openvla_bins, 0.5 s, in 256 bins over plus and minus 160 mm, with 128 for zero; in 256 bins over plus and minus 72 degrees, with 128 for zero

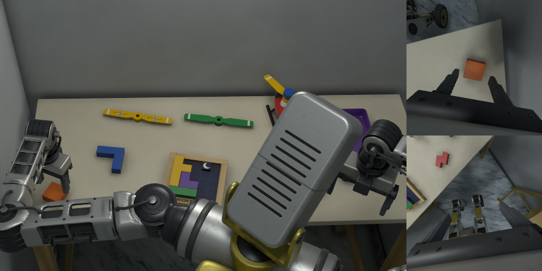R 339 139 1396, -5 63 77, 90 36 -25, 110. L -396 126 1672, -4 64 77, -92 -32 21, 67. Base. Camera 1448, 5 -64 -77

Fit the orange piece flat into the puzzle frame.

128 128 128 128 128 128 255 128 131 132 128 128 128 156 128 128 128
